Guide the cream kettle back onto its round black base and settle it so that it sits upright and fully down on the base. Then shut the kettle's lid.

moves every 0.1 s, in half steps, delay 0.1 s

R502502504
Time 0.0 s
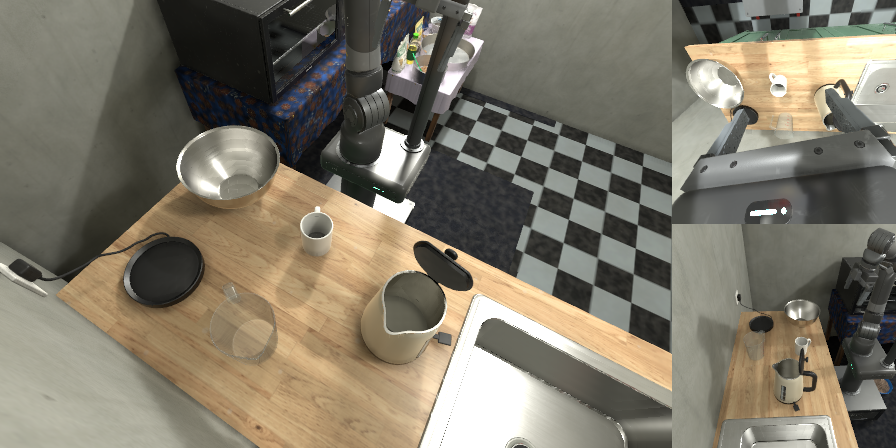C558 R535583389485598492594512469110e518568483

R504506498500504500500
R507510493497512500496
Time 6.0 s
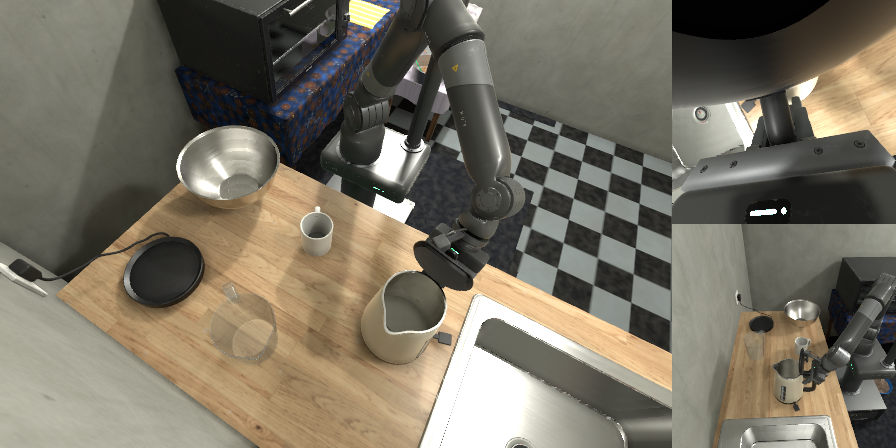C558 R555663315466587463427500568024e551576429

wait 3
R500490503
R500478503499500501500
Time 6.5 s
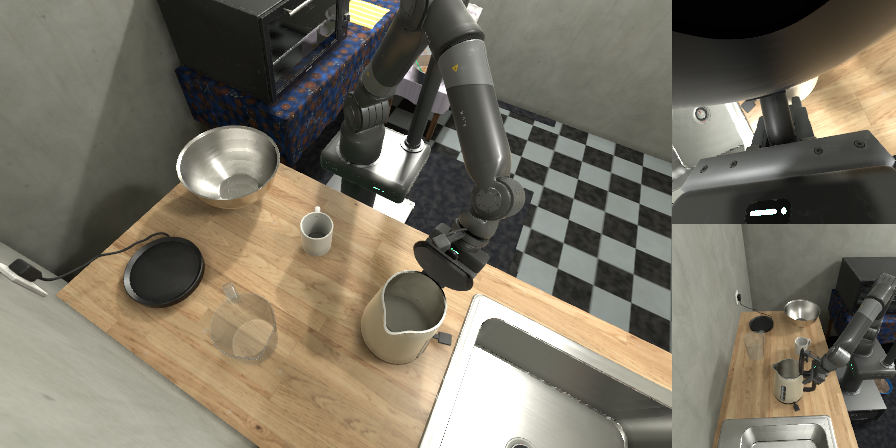C558 R555663315466587463427500568024e551576429

R501458501
R503444503496500504500
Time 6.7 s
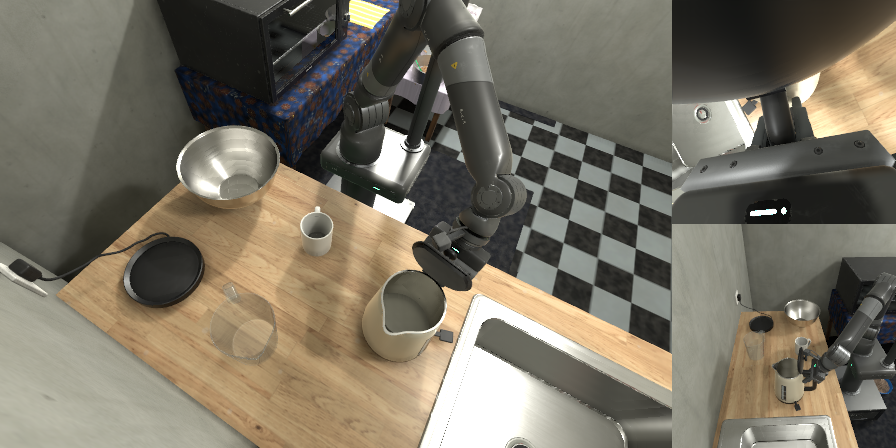C558 R555661315466587464427500568024e551576430

R500436500493500504500
R503434503493500504500
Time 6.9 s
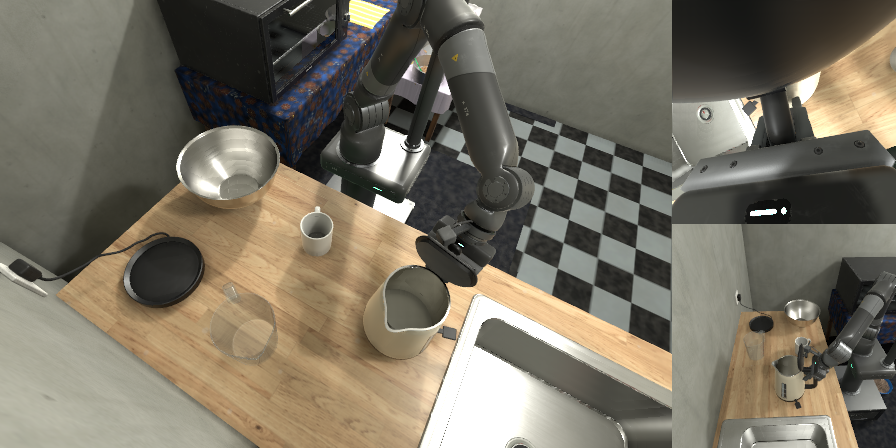C558 R555655315465586463427499568024e550575431

R503450503
R503468503494500503500
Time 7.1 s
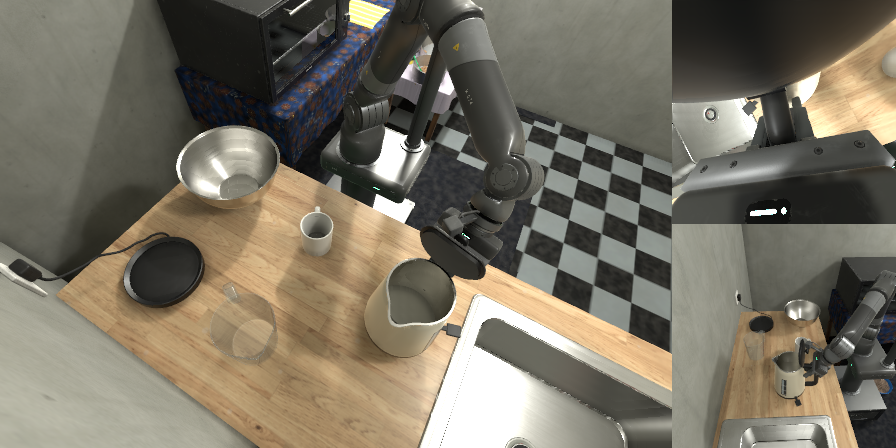C558 R555648315464586463427500568024e550574433

R501482501
hold
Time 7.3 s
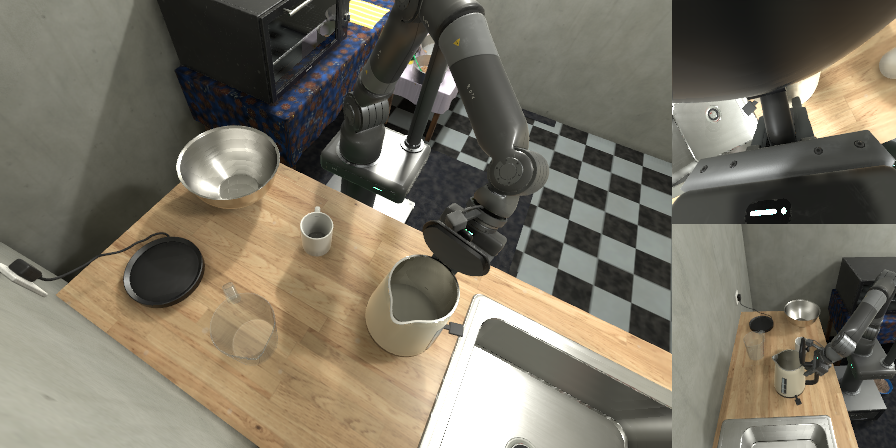C558 R555646315464585462427500568024e549574434

hold
R502496504496500504500
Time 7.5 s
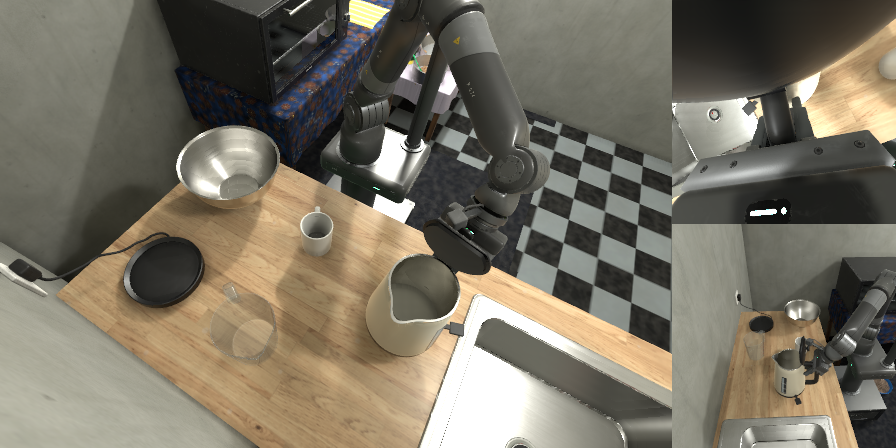C558 R555646315464585462427500568024e549574434

hold
hold
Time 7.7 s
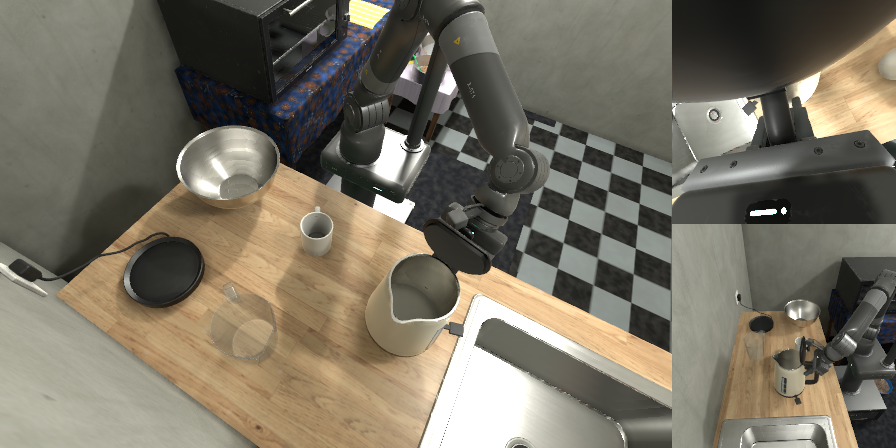C558 R555646315464585461427500568024e549574434

R497486506496500504500
R492472512494502506500
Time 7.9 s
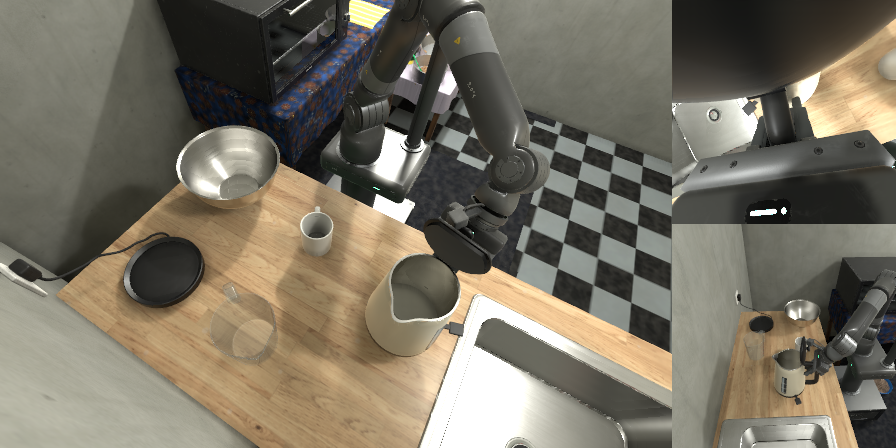C558 R555646315464585461427500568024e549574434

R479456516
R465444519497502503500
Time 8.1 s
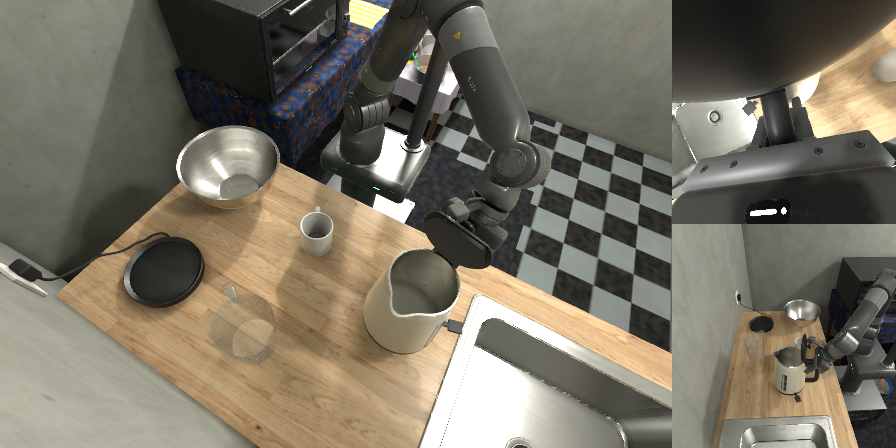C558 R554642317462584461428500569024e549573436

R444434521497504503500
R428432523497504503500
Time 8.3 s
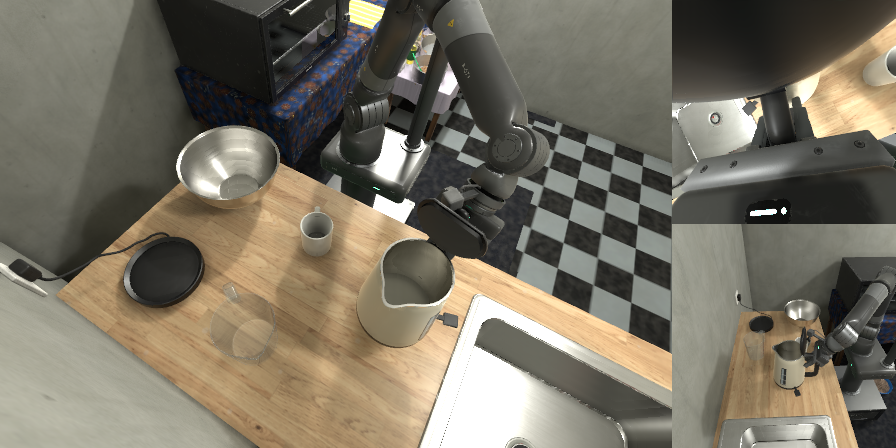C558 R549636318462584461428499570024e546572438

R413436525496504502500
R406444526494506503500
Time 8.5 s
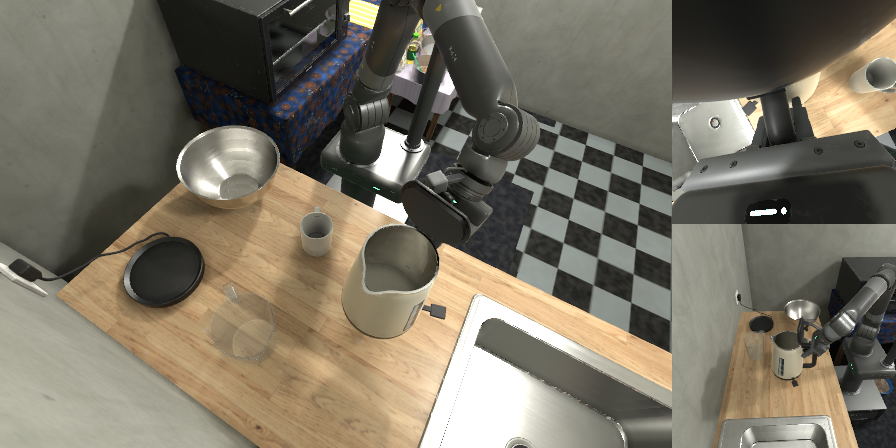C558 R540629321462584462429499571024e543570442

R402454525496506504500
R399462525497504503500
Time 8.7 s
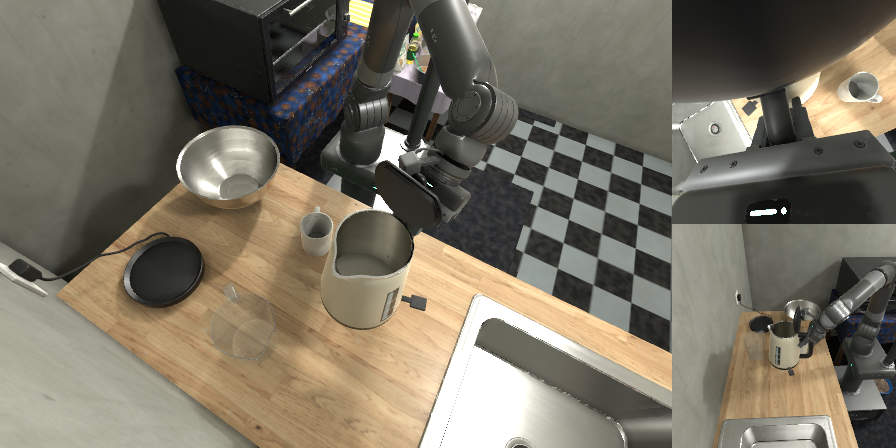C558 R530624323461584462431500572024e540569446

R394468524497504503500
R394470524496506504500
